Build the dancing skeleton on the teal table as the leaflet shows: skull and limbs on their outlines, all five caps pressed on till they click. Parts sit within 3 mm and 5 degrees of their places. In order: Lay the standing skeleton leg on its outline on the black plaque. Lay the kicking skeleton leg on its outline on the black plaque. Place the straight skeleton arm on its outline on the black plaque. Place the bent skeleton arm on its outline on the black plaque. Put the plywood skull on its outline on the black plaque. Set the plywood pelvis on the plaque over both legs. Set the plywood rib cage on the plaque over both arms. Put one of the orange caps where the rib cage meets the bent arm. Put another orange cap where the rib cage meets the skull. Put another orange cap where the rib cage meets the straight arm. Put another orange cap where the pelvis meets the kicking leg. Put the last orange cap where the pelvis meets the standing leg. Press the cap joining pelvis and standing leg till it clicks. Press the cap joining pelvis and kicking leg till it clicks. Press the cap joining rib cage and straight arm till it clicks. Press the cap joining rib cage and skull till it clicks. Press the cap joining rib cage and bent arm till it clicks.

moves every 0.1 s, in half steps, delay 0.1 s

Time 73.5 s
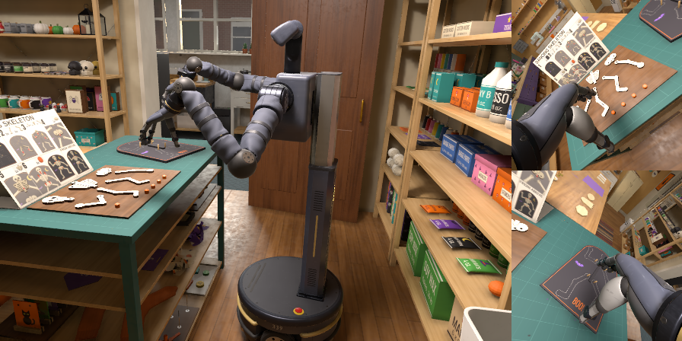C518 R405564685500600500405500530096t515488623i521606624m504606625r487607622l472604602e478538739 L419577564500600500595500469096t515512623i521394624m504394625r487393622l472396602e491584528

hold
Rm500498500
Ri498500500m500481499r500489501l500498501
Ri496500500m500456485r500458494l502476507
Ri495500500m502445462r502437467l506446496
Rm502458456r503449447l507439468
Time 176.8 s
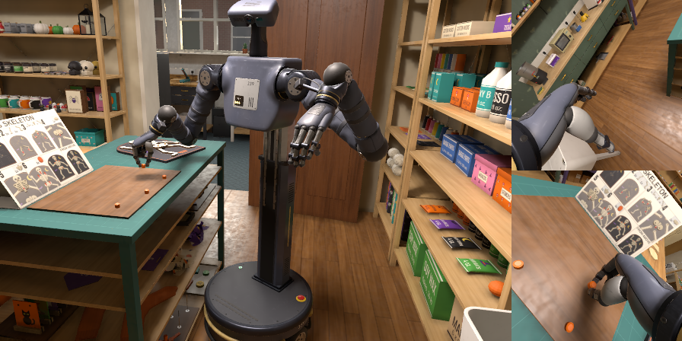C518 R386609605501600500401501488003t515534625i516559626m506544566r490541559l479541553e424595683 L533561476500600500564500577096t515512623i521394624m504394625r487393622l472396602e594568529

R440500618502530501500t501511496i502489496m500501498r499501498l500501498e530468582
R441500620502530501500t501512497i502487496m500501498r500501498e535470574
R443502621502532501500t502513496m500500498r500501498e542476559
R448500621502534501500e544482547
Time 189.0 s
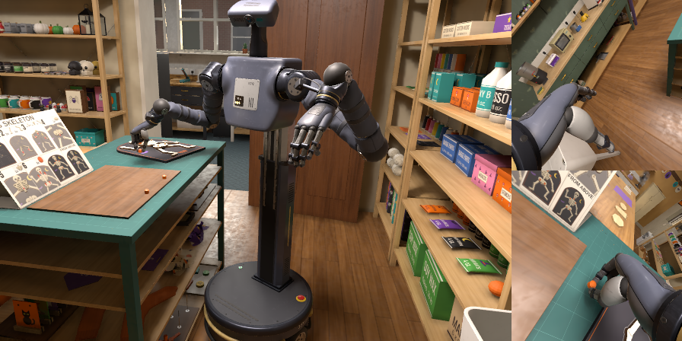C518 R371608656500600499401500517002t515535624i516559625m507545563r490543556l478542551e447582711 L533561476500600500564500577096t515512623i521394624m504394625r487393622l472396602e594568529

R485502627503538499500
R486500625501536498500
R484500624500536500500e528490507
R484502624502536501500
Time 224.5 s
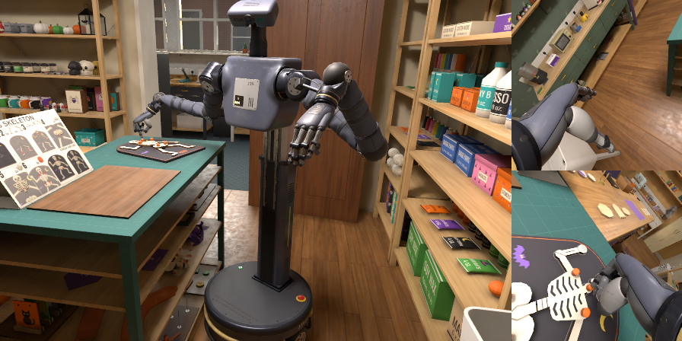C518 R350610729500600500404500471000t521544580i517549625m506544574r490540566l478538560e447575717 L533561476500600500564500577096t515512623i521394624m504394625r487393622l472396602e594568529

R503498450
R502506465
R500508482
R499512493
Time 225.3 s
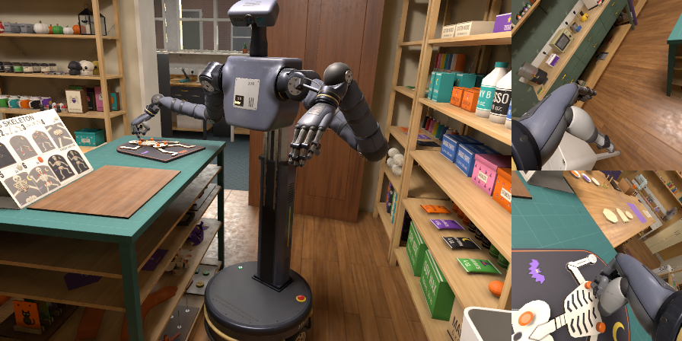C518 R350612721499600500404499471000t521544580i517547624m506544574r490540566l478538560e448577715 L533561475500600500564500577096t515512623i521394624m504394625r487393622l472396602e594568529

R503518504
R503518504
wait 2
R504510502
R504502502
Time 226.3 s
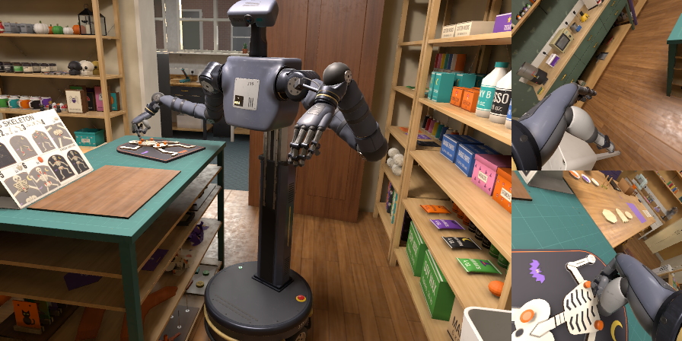C518 R351607721500600500404500471000t521544580i517548625m506544574r490540566l478538560e451576717 L533561476500600500564500577096t515512623i521394624m504394625r487393622l472396602e594568529

R575420471
R595420463
R600428461e565506490
R595440463e548524477
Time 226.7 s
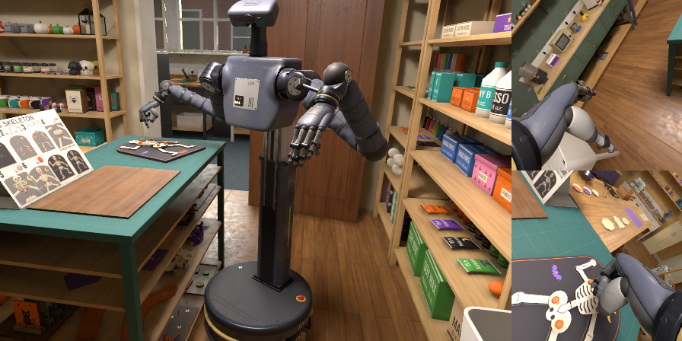C518 R366592716499600500404499471000t521544580i517548625m506544574r490540566l478538560e461574718 L533561476500600500564500577096t515512623i521394624m504394625r487393622l472396602e594568529

R577458467e538520479
R560472474
R541484485
R524494492
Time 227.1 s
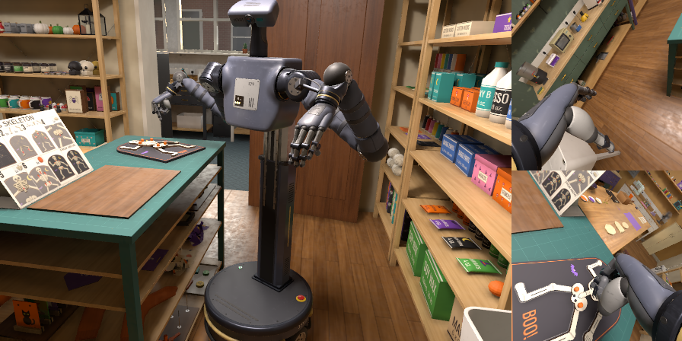C518 R383582708499600501404499471000t521544580i517548625m506544574r490540566l478538560e471578714 L533561475500600500564500577096t515512623i521394624m504394625r487393622l472396602e594568529

R511500496
R503502499
hold
hold
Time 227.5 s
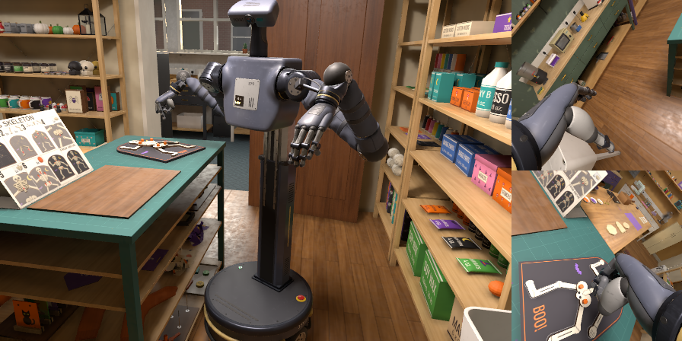C518 R387581707500600500404500471000t521544580i517548625m506544574r490540566l478538560e474578713 L533561476500600500564500577096t515512623i521394624m504394625r487393622l472396602e594568529

hold
Rt500500508i499509502m500500504r500500501
Rt498493528i499527505m499503521r500498513l501499505
Rt496469542i500540503m498524542r498507537l500501526
Rt495446534i504546498m498548544r496544553l497525546
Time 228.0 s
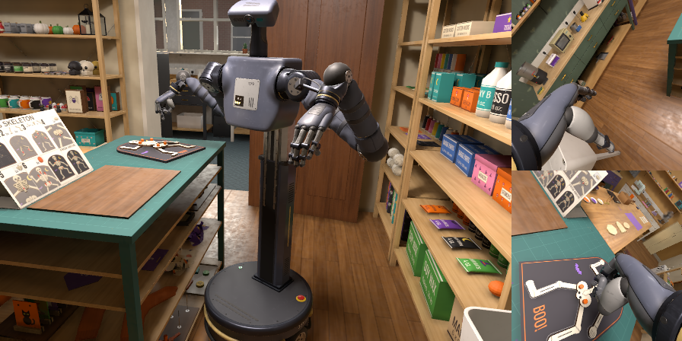C518 R387581707500600500404500471000t520542598i516566628m505544588r490538574l478537563e474577713 L533561476500600500564500577096t515512623i521394624m504394625r487393622l472396602e594568529

Rt496451516i502527497m499557528r497561541l493560538
Rt499473501i502516496r498552517l494562516
Rt500490498i502509498m500520501r501525501l498538498
Rr501513498l500513495
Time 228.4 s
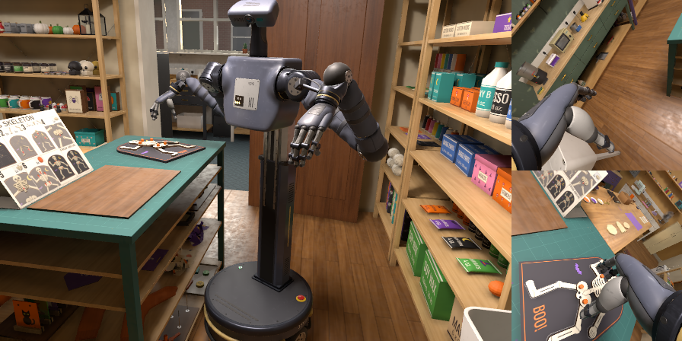C518 R387581707500600500404500471095t515491624i519599626m504602626r487597623l472595607e474577713 L533561476500600500564500577096t515512623i521394624m504394625r487393622l472396602e594568529

Rl500506497
Ri501504499
hold
Rr500501500l500502499
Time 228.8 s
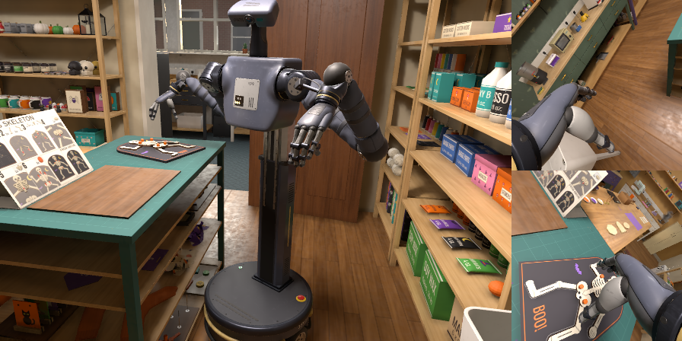C518 R387581707500600500404500471096t515488623i521605625m504606626r488606622l472604603e474578713 L533561476500600500564500577096t515512623i521394624m504394625r487393622l472396602e594568529

hold
hold
hold
hold
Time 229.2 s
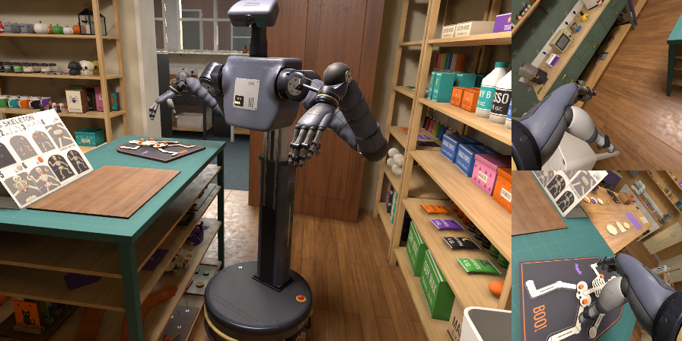C518 R387581707500600500404500471096t515488623i521606624m504606626r488607622l472605602e474578713 L533561476500600500564500577096t515512623i521394624m504394625r487393622l472396602e594568529

hold
hold
hold
hold
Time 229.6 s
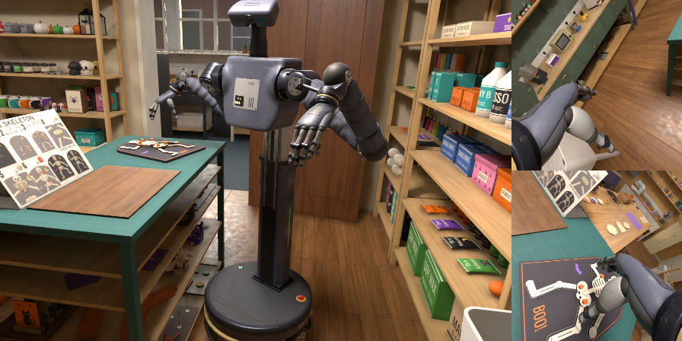C518 R387581707500600500404500471096t515488623i521606624m504606626r488607622l472605602e474578713 L533561476500600500564500577096t515512623i521394624m504394625r487393622l472396602e594568529

done
